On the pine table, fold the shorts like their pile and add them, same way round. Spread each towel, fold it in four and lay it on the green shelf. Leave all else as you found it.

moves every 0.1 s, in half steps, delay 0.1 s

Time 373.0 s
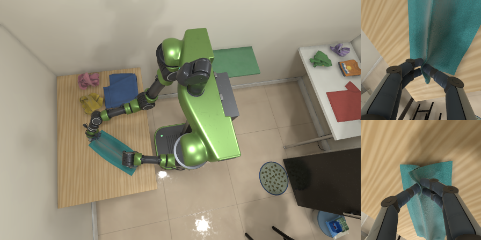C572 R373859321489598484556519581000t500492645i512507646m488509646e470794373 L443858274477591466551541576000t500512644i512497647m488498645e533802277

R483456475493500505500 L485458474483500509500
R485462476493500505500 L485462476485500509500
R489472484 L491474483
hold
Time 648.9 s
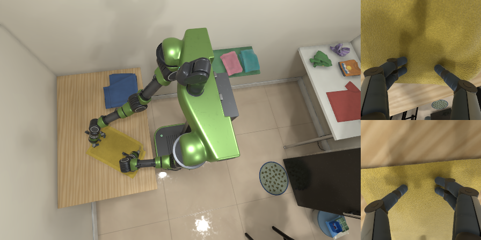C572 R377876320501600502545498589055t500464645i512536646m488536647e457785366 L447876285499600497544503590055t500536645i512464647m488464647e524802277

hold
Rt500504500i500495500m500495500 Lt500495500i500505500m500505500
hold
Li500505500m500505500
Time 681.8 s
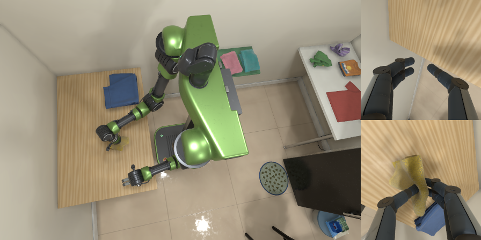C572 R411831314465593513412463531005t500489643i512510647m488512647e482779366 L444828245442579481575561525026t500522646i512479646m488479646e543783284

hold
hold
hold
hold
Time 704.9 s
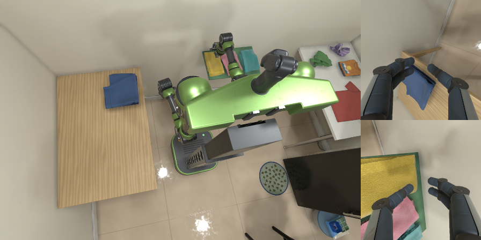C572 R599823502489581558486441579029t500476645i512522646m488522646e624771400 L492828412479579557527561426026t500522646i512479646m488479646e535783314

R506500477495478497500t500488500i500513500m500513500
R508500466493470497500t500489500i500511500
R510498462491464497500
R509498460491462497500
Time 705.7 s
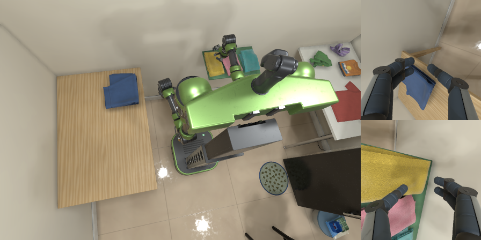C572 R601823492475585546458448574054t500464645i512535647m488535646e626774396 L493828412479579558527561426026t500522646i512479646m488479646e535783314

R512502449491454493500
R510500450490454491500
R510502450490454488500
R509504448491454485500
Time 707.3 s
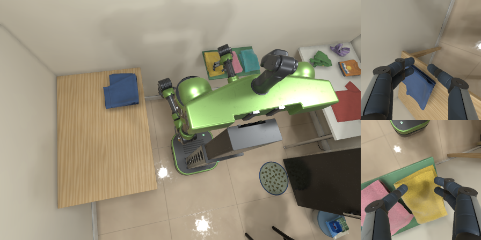C572 R607830461483599501401483503054t500464645i512535647m488535646e626780380 L492828412479579558527561426026t500522646i512479646m488479646e535783314

R503522471503460483500
R504524475503462483500
R502524477501462484500
R503522479502464486500
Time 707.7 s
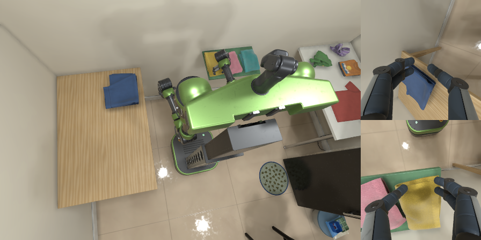C572 R607834457493600500402493481054t500464645i512535647m488535646e627782374 L492828411479579558527561426026t500522646i512479646m488479646e535783314

R501520482502468487500
R502516487503478491500
hold
hold
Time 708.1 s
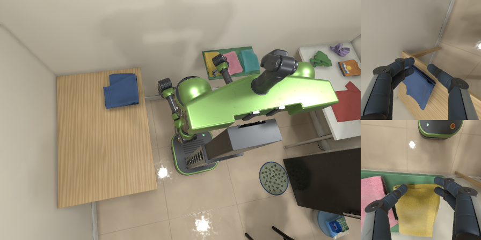C572 R608837455499600500406499465054t500464645i512535647m488535646e628783370 L492828411479579558527561426026t500522646i512479646m488479646e535783314

hold
hold
R501504496
R501510496
R501514496
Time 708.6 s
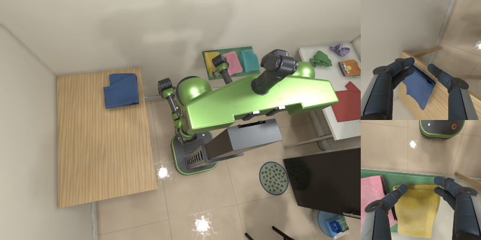C572 R608838454500600500407500464054t500464645i512535647m488535646e628783370 L492828412479579558527561426026t500522646i512479646m488479646e535783314

R501516496
R501518496
R501518496
R500518498
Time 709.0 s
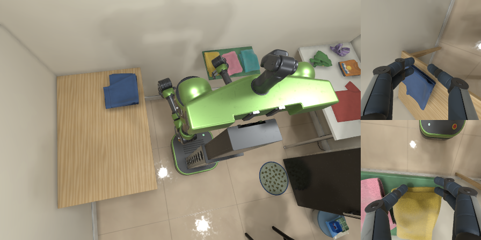C572 R608841454500600500407500464054t500464645i512535647m488535646e628783369 L492828411479579558527561426026t500522646i512479646m488479646e535783314

R500518498
R500518498
R502518498
R500516500
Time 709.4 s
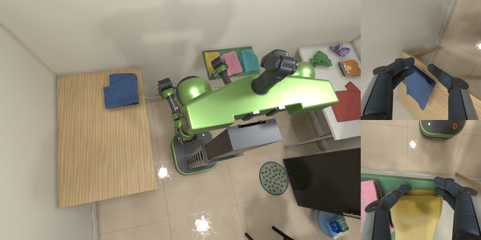C572 R608843454500600500407500464054t500464645i512535647m488535646e628783369 L492828412479579558527561426026t500522646i512479646m488479646e535783314

R500514502
R499508508
R498504513
R497500517
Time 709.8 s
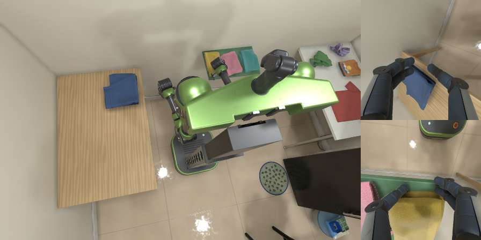C572 R608846454500600500407500464054t500464645i512535647m488535646e628783370 L492828411479579558527561426026t500522646i512479646m488479646e535783314

R497500517
R497498517
R499498516
R499500516
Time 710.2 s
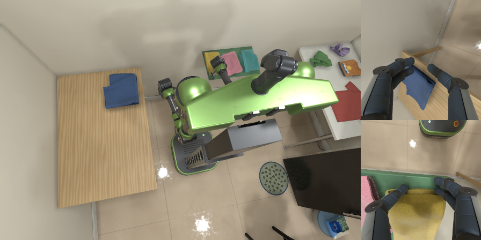C572 R607846457500600500407500464054t500464645i512535647m488535646e627782373 L492828412479579558527561426026t500522646i512479646m488479646e535783314

R499500516
hold
hold
R500498500
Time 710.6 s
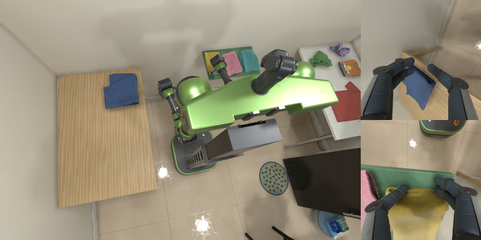C572 R607846460500600500407500464054t500464645i512535647m488535646e626782375 L492828412479579558527561426026t500522646i512479646m488479646e535783314

hold
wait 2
R502490489500502500500t500503500i500497500m500497500
R503482483498504502500t500509498i500494499m500494499
R505476483499514506500t500517496i500487498m500487498
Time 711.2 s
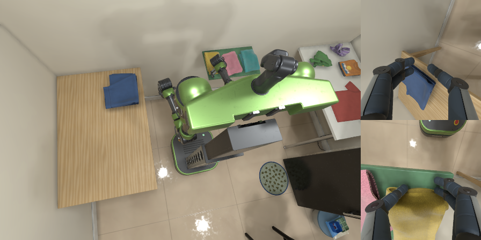C572 R607845460500600500407500464051t500465645i512534647m488534646e626782375 L492828412479579558527561426026t500522646i512479646m488479646e535783314

R504472489498524511500t500521494i500483496m500484497
R503472495496534515500t500494502i500503501m500503501
R502472500496538515500
R502476500497540517500
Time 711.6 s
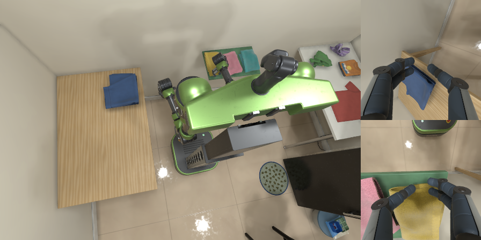C572 R607842458495600499404495474024t500481642i512521644m488522644e627782374 L492827411479579558527561426026t500522646i512479646m488479646e535783314

hold
R502492498499516506500
R502496498
hold
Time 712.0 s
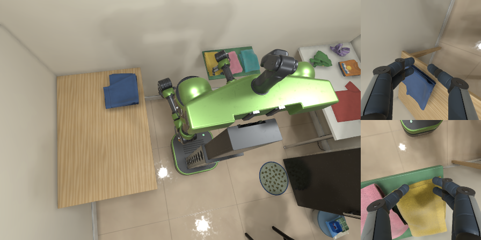C572 R607839458488599500401488491048t500467646i512531647m488532646e627781376 L492828412479579558527561426026t500522646i512479646m488479646e535783314

hold
R502498498501510504500t500499500i500502500m500501500
R502496498504520510500
R502494500504530513500i500501500
R502492500505536515500
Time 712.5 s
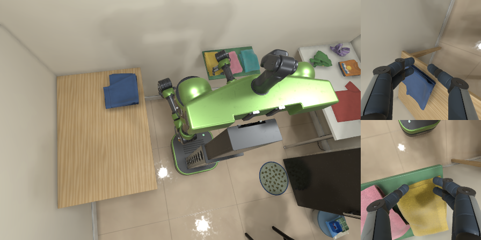C572 R607839458486599500401486496049t500466646i512533647m488532646e627781376 L492828412479579558527561426026t500522646i512479646m488479646e535783314

R502492500505538515500
R502492500505540517500
R502494500505542517500
R502494500505544519500
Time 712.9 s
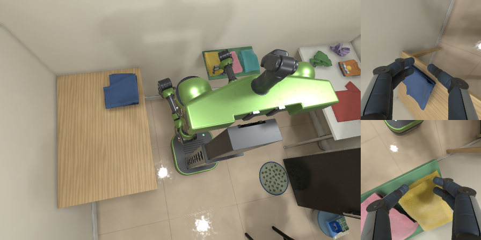C572 R607838459478597507404478515050t500466646i512533647m488533646e628782375 L493828412479579558527561426026t500522646i512479646m488479646e535783314

R502494500505546519500
R502496500505546519500
R502498500505546519500
R502498500505548519500
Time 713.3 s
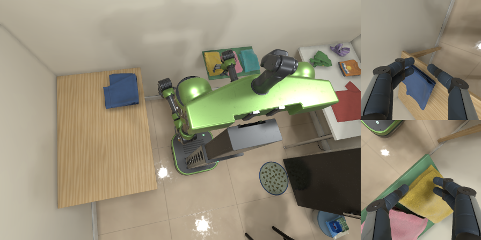C572 R607837459472595515412468535050t500466646i512533647m488533646e630782373 L492828412479579558527561426026t500522646i512479646m488479646e535783314

R500498502505548515500
R500498500504550511500
R498500500503550508500
R498500500503550504500
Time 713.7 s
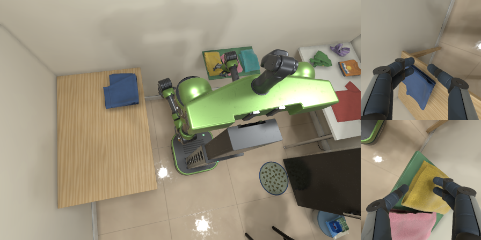C572 R607837460468591527429459557050t500466646i512533647m488533646e631783371 L493827411479579558527561426026t500522646i512479646m488479646e535783314

R498502502502550502500
R498502502502550502500
R498502502502548502500
R498502502502546502500
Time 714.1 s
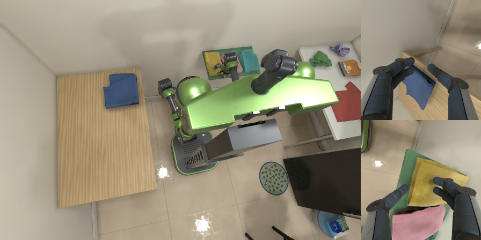C572 R607837461476590536449457574050t500466646i512533647m488533646e632783370 L493828412479579558527561426026t500522646i512479646m488479646e535783314

R498502502502544502500
R496504503502544502500
R498504502502540502500
R498504502500536502500
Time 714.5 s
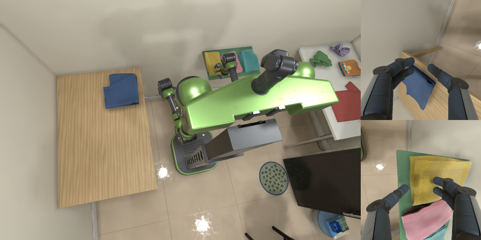C572 R607838462485589542469455584050t500466646i512533647m488533646e631783369 L493828412479579558527561426026t500522646i512479646m488479646e535783314

R500502502500526500500
hold
R500500498
hold
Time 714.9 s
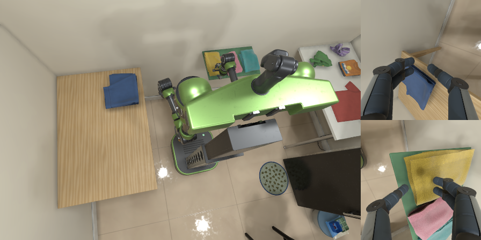C572 R607838462492589544484455588050t500466646i512533647m488533646e631783370 L492828412479579558527561426026t500522646i512479646m488479646e535783314

hold
hold
hold
R498506502496500501500t500503500i500497500m500497500
R499512504490500500500t500506499i500496500m500496500
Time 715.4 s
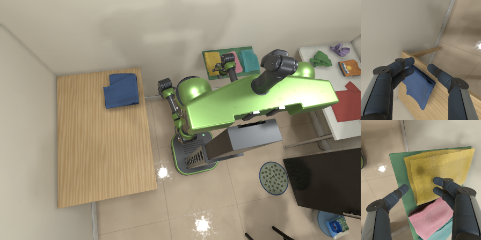C572 R607839462492589544484455588050t500466646i512533647m488533646e631783370 L493828411479579558527561426026t500522646i512479646m488479646e535783314

R497518507486500498500t500502500i500498500m500498500
R499520504485500496500t500506498i500495499m500496499
R499520504485500496500t500499500i500500499m500500501
R500520500487500498500i500501500m500501500
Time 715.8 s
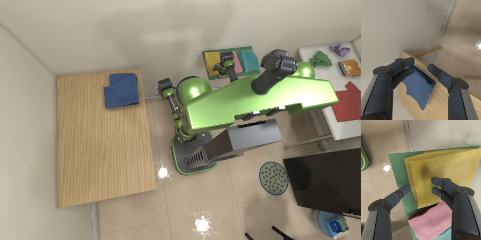C572 R606841463493592539484461591042t500470645i512529646m488529646e630782374 L493828412479579558527561426026t500522646i512479646m488479646e535783314

R500514500490500500500
Ri500501501
hold
hold
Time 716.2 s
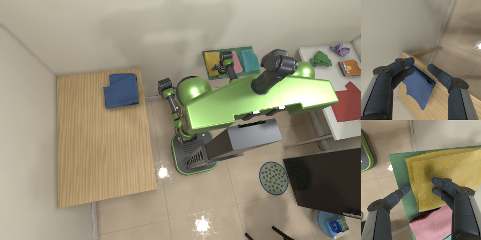C572 R606844463494594533484467593044t500469645i512530647m488530646e629781378 L493827412479579558527561426026t500522646i512479646m488479646e535783314

hold
R500500500t500504500i500495500m500496500
hold
R500502502t500504500i500495499m500496500
R500502502t500504500i500494499m500496500
